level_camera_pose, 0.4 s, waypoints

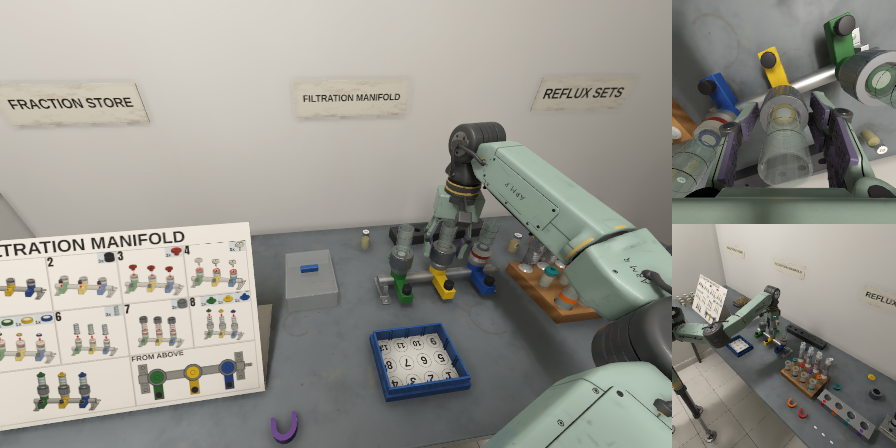R 251 381 468, 0 100 0, -97 0 25, 60. Base. Camera 1354, 0 55 83, 100 0 0
R563595367500600500403500525060 B500500500

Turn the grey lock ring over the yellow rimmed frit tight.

R563595367500600500403500525038
